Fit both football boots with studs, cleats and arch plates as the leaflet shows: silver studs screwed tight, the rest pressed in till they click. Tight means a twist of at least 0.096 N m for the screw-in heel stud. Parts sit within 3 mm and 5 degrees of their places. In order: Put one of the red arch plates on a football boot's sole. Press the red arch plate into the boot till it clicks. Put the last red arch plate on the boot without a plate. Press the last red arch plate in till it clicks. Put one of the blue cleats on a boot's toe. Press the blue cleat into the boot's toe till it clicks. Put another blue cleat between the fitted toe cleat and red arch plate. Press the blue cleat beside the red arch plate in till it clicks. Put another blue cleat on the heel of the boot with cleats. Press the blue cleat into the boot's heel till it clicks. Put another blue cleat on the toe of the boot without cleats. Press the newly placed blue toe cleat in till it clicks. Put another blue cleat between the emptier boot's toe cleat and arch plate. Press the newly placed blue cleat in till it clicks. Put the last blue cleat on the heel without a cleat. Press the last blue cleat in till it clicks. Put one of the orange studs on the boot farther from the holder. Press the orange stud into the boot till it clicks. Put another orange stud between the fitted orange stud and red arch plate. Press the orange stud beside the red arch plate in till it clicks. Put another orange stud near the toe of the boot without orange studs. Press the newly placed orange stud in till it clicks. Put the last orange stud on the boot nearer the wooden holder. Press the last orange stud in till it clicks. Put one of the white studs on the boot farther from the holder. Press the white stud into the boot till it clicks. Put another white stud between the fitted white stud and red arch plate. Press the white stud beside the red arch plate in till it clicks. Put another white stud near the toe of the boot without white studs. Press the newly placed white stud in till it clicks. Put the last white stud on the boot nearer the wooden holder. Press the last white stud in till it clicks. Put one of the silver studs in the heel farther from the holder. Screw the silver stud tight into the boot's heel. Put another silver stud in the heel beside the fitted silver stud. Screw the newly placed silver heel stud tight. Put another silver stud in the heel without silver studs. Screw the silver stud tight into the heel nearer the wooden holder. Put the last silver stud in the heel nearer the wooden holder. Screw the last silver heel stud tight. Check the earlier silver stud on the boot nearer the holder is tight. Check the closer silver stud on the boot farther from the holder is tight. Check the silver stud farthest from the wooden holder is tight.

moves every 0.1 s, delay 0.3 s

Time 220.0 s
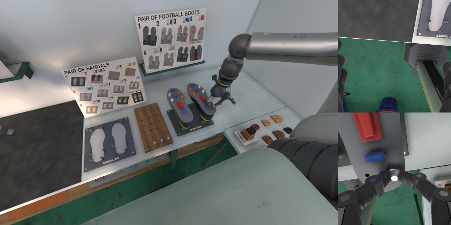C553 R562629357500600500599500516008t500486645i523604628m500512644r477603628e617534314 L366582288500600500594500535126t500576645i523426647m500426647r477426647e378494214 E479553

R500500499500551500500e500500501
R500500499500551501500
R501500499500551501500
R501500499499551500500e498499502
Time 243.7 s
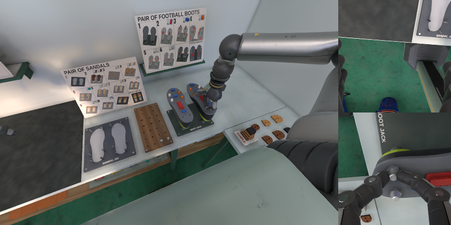C553 R552628354500600500466500594007t500485645i523603628m500509646r477603628e613535319 L366582288500600500594500535126t500576645i523426647m500426647r477426647e378494214 E479553

Rt500503498
Rt500505498
R500501496499500500500t500504499m500490496
Rt500501500m500496499
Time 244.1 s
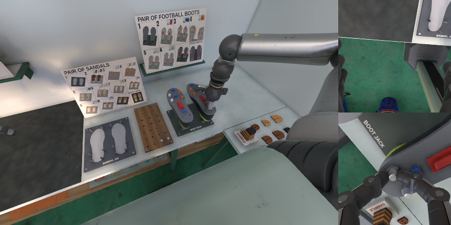C553 R552628354500600501513499599007t500484645i523603628m500509646r477603628e613536319 L366582288500600500594500535126t500576645i523426647m500426647r477426647e378495214 E479553

Rt500499500m500500501
Rm500501500
Rt500498500
Rt500498500m500500499
Rt500496500m500501499
Rt500494500m500507500
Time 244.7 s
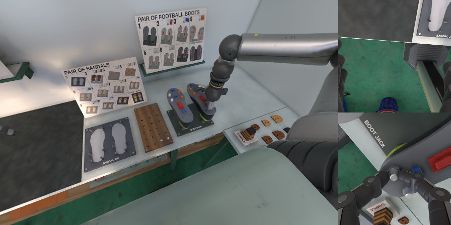C553 R552628354500600500513500599010t500484645i523603628m500511647r477603628e613536319 L366582288500600500594500535126t500576645i523426647m500426647r477426647e378495214 E479553

Rt500496500i500500501m500509500
Rm500509501r500499500
Rm500503501
R500497500
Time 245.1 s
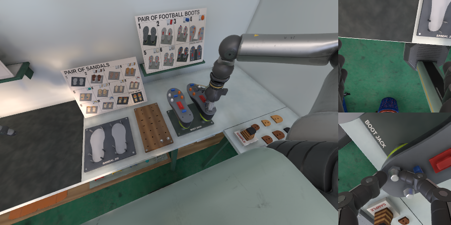C553 R552628354500600500513500599016t500480645i523603628m500514646r477603628e613536319 L366582288500600500594500535126t500576645i523426647m500426647r477426647e378495214 E479553

R500495500500496500500i500499501r500501500
R500496500500478500500r500500501
R501498499501458500500r500500501e498496500
R501500499501448500500
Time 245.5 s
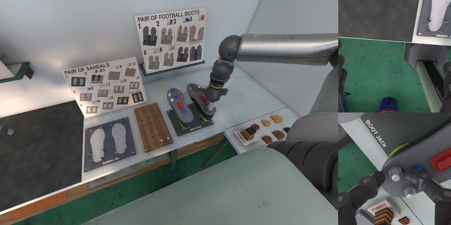C553 R552628354500600500513500599024t500478645i523603628m500520647r477602629e613536319 L366582288500600500594500535126t500576645i523426647m500426647r477426647e378495214 E479553

R500499499500446500500
R500499499500446500500e498496501
R501499499501446500500r500501499
R501500499501447500500
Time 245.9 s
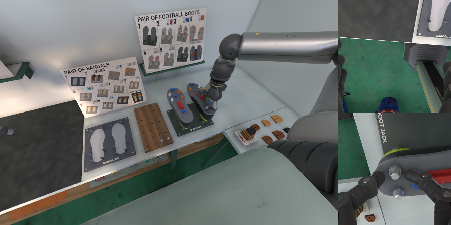C553 R552627354500600500461500592025t500478645i523603629m500521647r477602629e613535318 L366582288500600500594500535126t500576645i523426647m500426647r477426647e378494214 E479553

R500500499500447499500e498496502
R500499499500446499500
R500499499500446500500
R501500499500446500500e499495500
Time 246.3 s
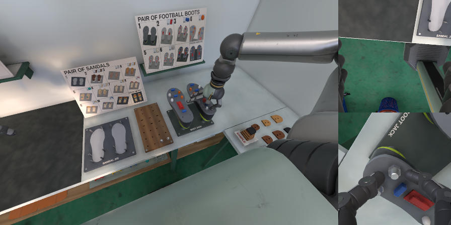C553 R552627354500600500406499535025t500478645i523603629m500521647r477601630e613534318 L366582288500600500594500535126t500576645i523426647m500426647r477426647e378494214 E479553

R501499499501446500500
R500499499501447500500
R500499499501448500500e497496501
R500499499501446500500
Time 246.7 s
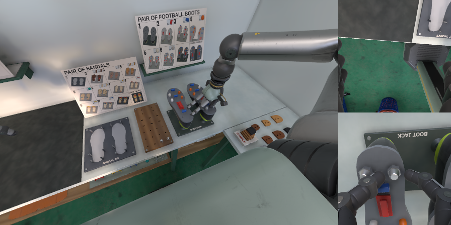C553 R552627354500600499411500454025t500478645i523603629m500521647r477601630e612533318 L366582288500600500594500535126t500576645i523426647m500426647r477426647e378494214 E479553

R500499499501446499500
R500500499500447499500e497494502
R500500499500446500500
R501499499501447500500
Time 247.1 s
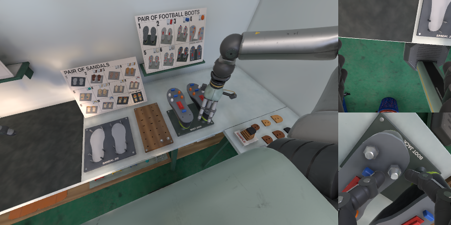C553 R552627354499600500473500404025t500478645i523603629m500521647r477601630e612531318 L366582288500600500594500535126t500576645i523426647m500426647r477426647e378494214 E479553

R501499499501447500500
R501499499500447500500
R500499499500446499500
R500500499501447499500
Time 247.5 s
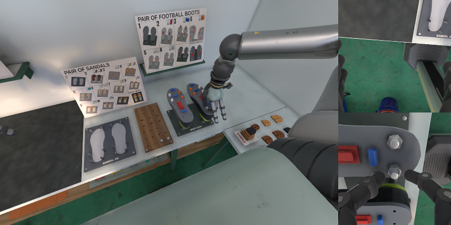C553 R552627354500600500552500414024t500478645i523603629m500521647r477601630e612530318 L366582288500600500594500535126t500576645i523426647m500426647r477426647e378494214 E479553

R500500499501447500500
R500499499500447500500
R501499499500446500500
R501499499501447500500e498496500
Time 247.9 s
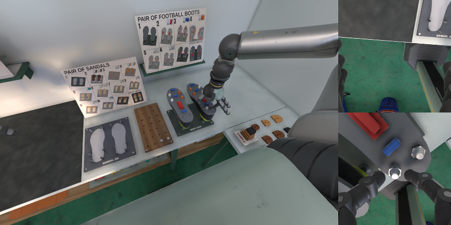C553 R552627354501600500598499479025t500478645i523603629m500521647r477601630e611529319 L366582288500600500594500535126t500576645i523426647m500426647r477426647e378494214 E479553

R500500499501449500500e500502501
R500501499500461500500
R501504499500476500500
R500503499500488500500
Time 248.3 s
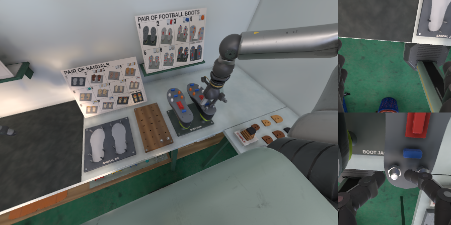C553 R553627354500600500582500557025t500478645i523603629m500521647r477601630e611529318 L366582288500600500594500535126t500576645i523426647m500426647r477426647e378494214 E479553

hold
hold
hold
Rt500507500i500501499m500487497r500504496
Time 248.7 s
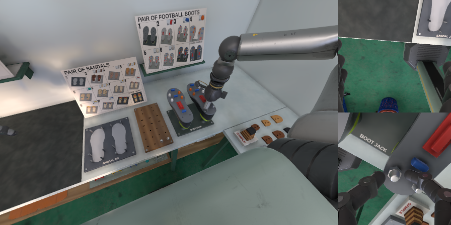C553 R552629354500600500552500585025t500478645i523603629m500521647r477601630e611530319 L366582288500600500594500535126t500576645i523426647m500426647r477426647e378495214 E479553

R501499499m500485495
Ri500501498m500485494
Rm500486494
Rt500504500i500503497m500486494
Rt500506499m500486493
